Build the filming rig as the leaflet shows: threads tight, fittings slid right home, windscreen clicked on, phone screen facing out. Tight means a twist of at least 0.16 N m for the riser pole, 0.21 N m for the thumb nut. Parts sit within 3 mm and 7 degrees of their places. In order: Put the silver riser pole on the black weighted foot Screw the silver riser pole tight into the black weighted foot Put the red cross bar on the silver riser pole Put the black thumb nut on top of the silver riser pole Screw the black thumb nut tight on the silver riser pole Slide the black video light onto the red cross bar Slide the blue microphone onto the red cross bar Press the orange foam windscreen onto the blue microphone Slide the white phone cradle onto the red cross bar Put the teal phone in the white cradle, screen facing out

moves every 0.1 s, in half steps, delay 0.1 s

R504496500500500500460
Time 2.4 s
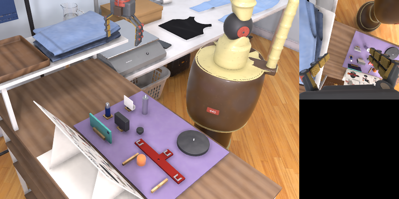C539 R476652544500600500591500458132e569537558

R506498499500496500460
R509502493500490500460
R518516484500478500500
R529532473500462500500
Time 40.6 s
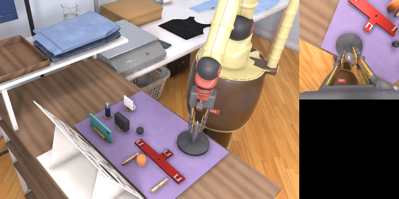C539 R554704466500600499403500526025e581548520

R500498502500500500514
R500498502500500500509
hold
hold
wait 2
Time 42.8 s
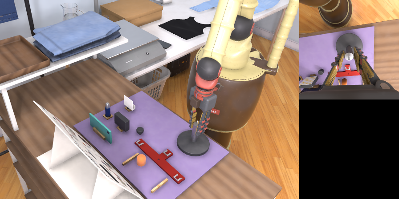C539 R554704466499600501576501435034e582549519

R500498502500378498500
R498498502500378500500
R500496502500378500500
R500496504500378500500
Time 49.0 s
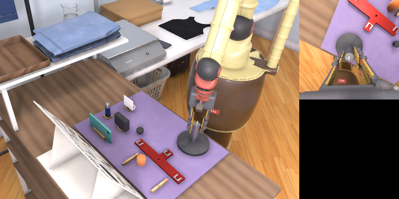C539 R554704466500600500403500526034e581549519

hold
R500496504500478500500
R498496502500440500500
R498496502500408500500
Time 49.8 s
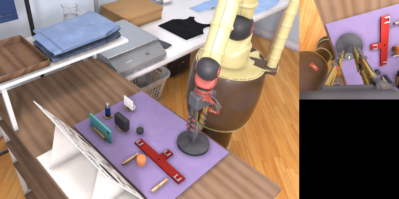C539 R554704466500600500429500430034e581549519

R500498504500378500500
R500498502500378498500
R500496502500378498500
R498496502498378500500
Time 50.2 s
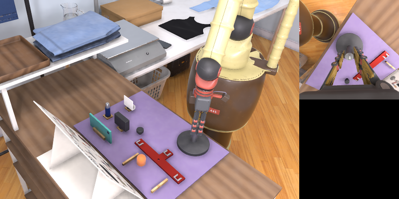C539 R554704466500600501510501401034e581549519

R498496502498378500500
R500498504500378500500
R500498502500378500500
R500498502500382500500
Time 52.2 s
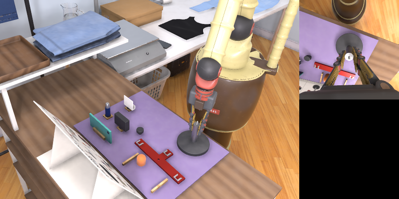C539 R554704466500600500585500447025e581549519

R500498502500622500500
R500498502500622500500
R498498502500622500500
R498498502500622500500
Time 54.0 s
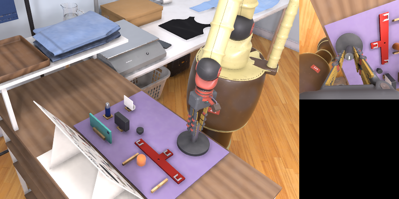C539 R554704466500600500412500453039e581549519

hold
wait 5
R500496504
hold
hold
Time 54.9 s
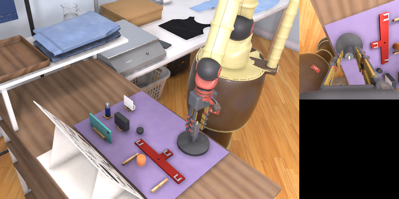C539 R554704466500600500412500453044e581549519

hold
R500486502
R500470502
R500446502
R496426498500498500500
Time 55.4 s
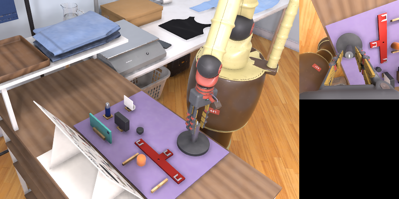C539 R554699466500600500412500453044e583546523

R478420478500494500500
R458430458500492498510
R439458438500488498500
R428484427500486500500
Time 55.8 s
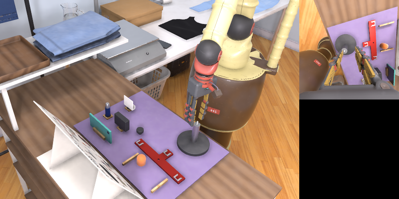C539 R548686460500600500414500449044e584543526

R427502423500484500500
R429508425500486500500
R436522436500486502500
R445538445498488502500
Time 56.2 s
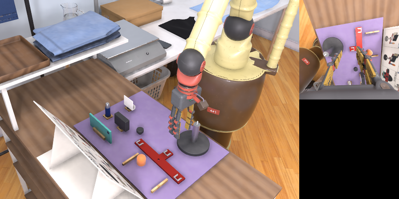C539 R531688442501600501421501439054e573552511

R460552458498490502500
R471562471498494502500
R483570484
R491570493498498502500
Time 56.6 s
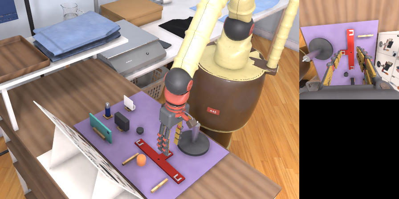C539 R525701435501600501424501435054e566562502

R496562500
R500550502
R502536504
R502522502
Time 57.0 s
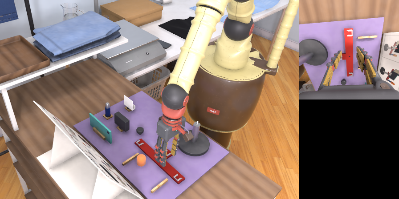C539 R524713434500600501425501434054e563568497

R502510502
R500504502
R500500502
hold
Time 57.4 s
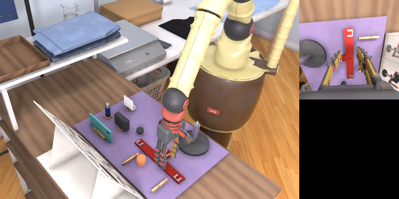C539 R524714434500600500425500434054e563569496

hold
R502506502
R500518502
R500528502
R500530502500500500495
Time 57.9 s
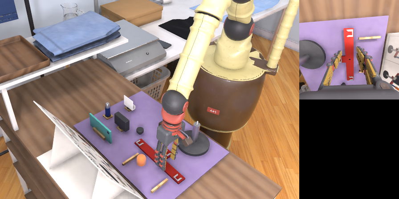C539 R524718434500600500425500434054e562572495

R500524502
R500518504
R502508504498500502505
R502504502
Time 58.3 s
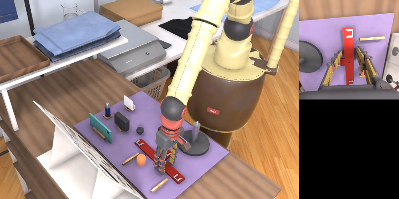C539 R524723434500600500425500434050e561574493

hold
R500498502
hold
R500496502500500500476
hold
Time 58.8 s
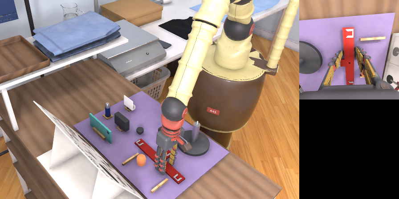C539 R524723434499600500425499434049e561574493

hold
hold
hold
hold
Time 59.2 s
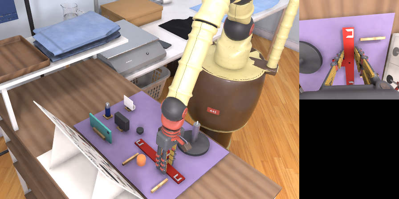C539 R524723434499600500425499434036e561574493

hold
hold
hold
hold
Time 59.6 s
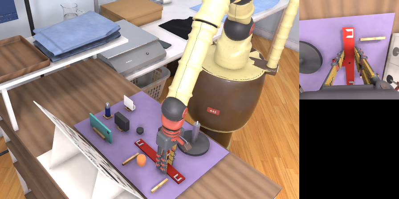C539 R524723434499600500425499434035e561574493

hold
hold
R500488502
R500478502
R500466502
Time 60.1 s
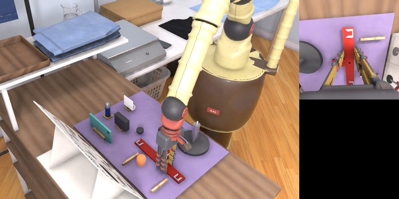C539 R524722434499600500425499434035e561573494

R502464502
R502468502
R500476502
R500484502
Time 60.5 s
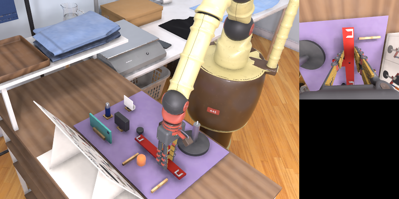C539 R524716434499600499425499434035e562570496

hold
R500492502
R500494502
hold
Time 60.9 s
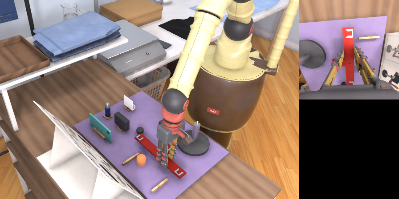C539 R524715434500600500425499434035e563569496

hold
R500482502
R502464502
R500434502
R502412502
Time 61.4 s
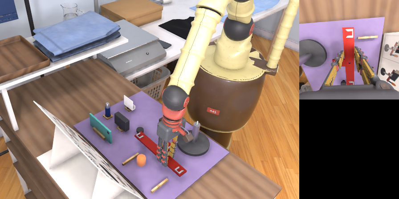C539 R524711434499600499425499434035e563568498

R504392502
R509388509
R526392519
R545404532
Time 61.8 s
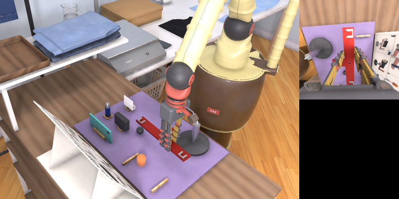C539 R526687436499600499425499434035e571554509

R568426546502498500500
R585450556
R593474561502496498500
R595490563502496498500
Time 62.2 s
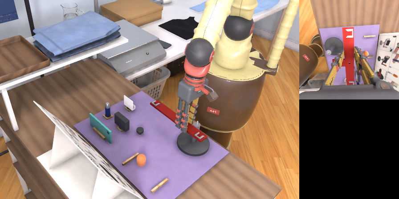C539 R543676446499600499426498433035e583543522

R591508563
R581520556502498498500
R556536541
R530544523502498498500
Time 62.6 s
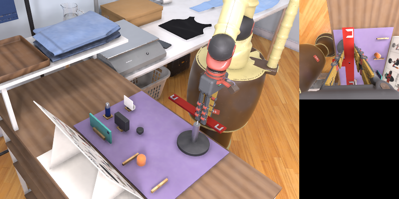C539 R560680457499600499427499432035e590540529

R511540511
R502526504
R500510504
R501504506
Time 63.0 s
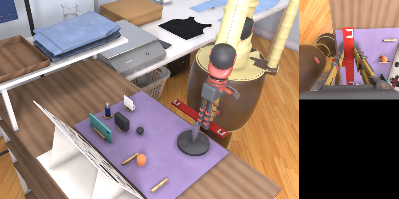C539 R561687458500600500427500432035e589543526

hold
hold
hold
R498496502
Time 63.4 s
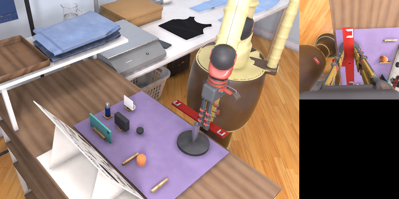C539 R561688458500600500427500432035e589543526

hold
R498502502
R498510502500500502500
R498514502
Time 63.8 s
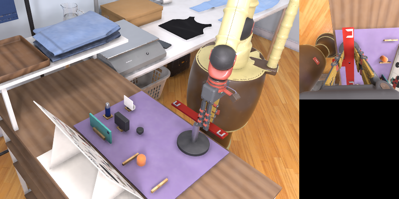C539 R561689458500600500427500432035e589543525

R498512502
R498510502
R500512504
R500512504
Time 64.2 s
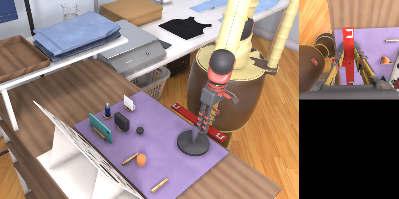C539 R561692458499600500427499432035e588544523

R500512504
R500506502
R500502502
hold
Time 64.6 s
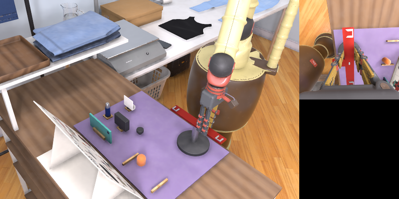C539 R561695458499600500427499432035e587546521

hold
R498498504498500500518
hold
R498498504500500500500
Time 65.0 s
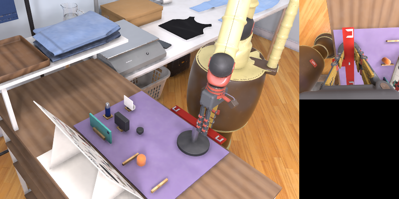C539 R561695458499600499427499432036e587546521

hold
R500498502
hold
hold
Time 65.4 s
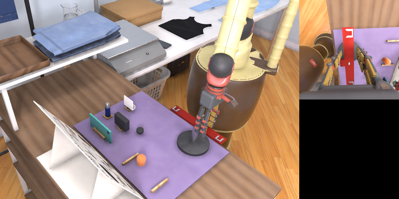C539 R561695458499600500427499432053e587546521

hold
R500484504
R496470504500498500500
R485456507500484500500
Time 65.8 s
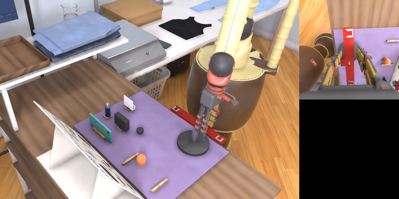C539 R561693458499600500427499431053e588545523

R473452512500466500503
R452464516500442498500
R438486520500422498500
R430498524502412500500
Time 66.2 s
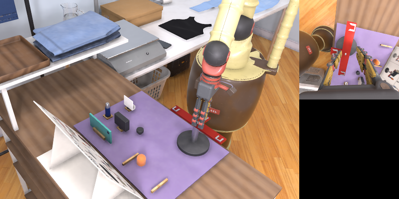C539 R552686461500600499459499409054e585543527

R429498526502410500503
R431496526500410500496
R431496526500410502500
R431496526500410502500
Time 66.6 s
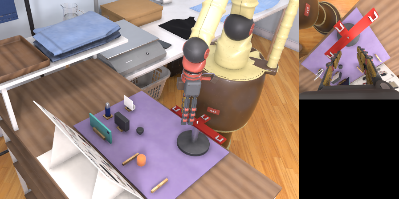C539 R539686465501600499516499401057e581543528

R430498524500410500505
R430498524500408500500
R430498524500408502500
R431498526500410502500
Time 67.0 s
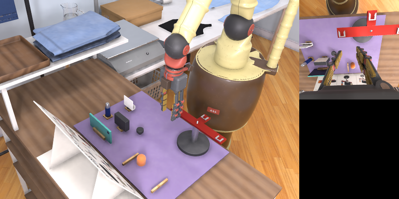C539 R522686471501600499579499438052e572545528

R433498526500410502500
R432498524500410502500
R434502524500412502500
R438520522500418502500
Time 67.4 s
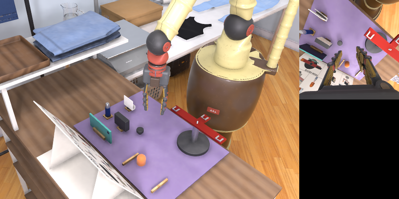C539 R509687475501600500600499491052e567547528

R446542519500426502500
R461562514500446502500
R477570508500466502500
R493566505500484502500
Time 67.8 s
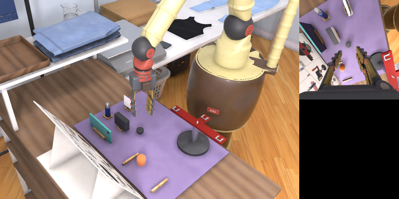C539 R498697479501600500593499537052e557553526

R500554502500494502500
R502540502500498502500
R504526502
R504514502
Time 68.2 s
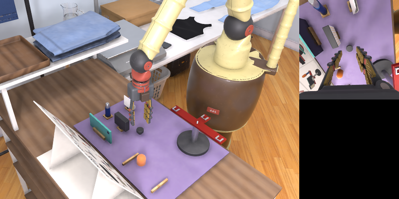C539 R497709479501600500591499542052e551560522

R502504500
R502500500
hold
hold
hold
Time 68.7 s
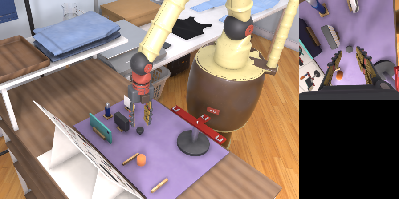C539 R497710479501600500591499542052e550561521

hold
hold
R504496500
R506496501
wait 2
R502496500
R502498500
R502508500
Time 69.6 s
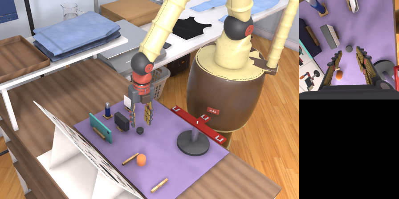C539 R498710479501600500591499542052e551560521

R504520502
R504532502
R502540502498500502492
R502534502
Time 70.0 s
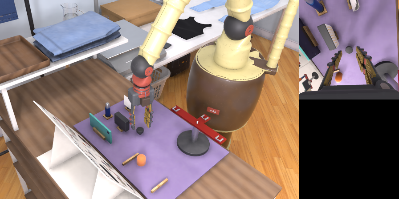C539 R498716479501600500591499542052e548564519

R504522502
R502510500
R504504500
R502498500
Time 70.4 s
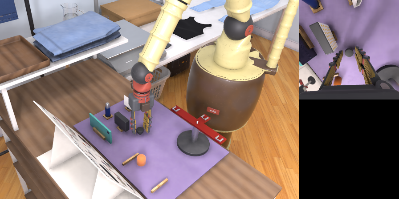C539 R498721479500600499591500542044e546567518

hold
R502496500500500500477
hold
hold
hold
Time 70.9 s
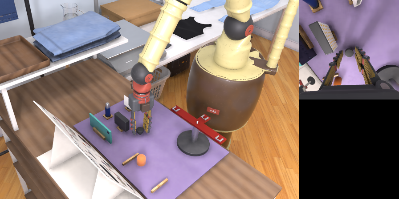C539 R498721479500600499591500542044e546567518

R502496502
hold
hold
hold
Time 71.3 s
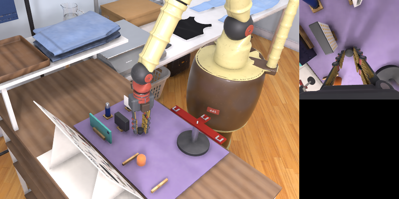C539 R498721479500600499591500542031e546567518

hold
hold
hold
hold
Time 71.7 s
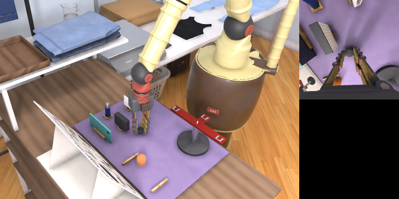C539 R498721479500600499591500542030e546567518

R502486500
R502476500
R502464500
R504462502
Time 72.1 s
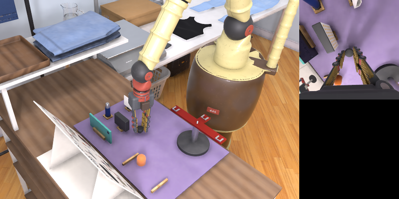C539 R498717479500600499591500542030e548564519

R502466502
R502476502
R504486502
R502490500
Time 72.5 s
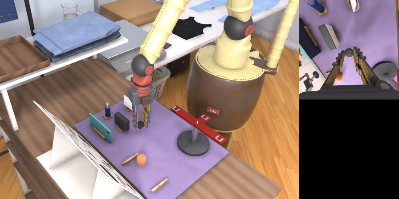C539 R498712479500600499591500542030e550562521

hold
hold
hold
R504482502
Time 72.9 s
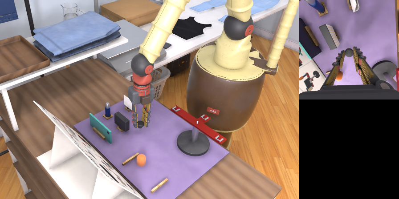C539 R498712479500600499591500542030e550561521

R504466500500498502500
R508438499500494502500
R516416497500486500500
R535406493500466500500
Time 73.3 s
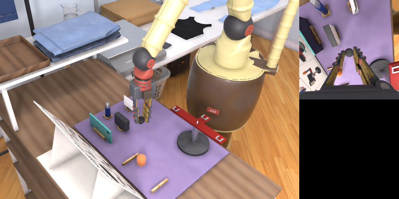C539 R499700479499600499589501547030e556555525

R559418489502444498500
R576444483502426498500
R584468482502416498500
R586482482500412498500
